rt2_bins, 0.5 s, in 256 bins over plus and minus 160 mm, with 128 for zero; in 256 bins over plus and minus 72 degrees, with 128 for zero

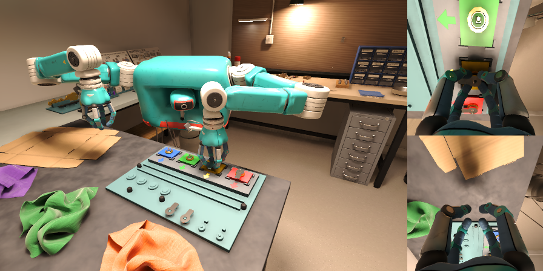R 409 -175 942, 0 0 -100, -47 88 -1, 23, tips 0 -19 123, 19 0 123, 0 18 123, -19 0 124. L 420 213 847, 0 0 -100, -86 -52 0, 19, tips 0 15 122, 16 0 123, 0 -17 123, -16 0 122. Base. Camera 954 319 1221, -86 -22 -46, -23 97 -3

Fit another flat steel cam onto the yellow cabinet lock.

0 128 128 128 128 128 128 207 128 128 128 128 128 128 128 128 128 128 128 128 128 129 127 128 128 128 201 128 138 131 141 129 133 127 114 133 115 129 133 128 128 128
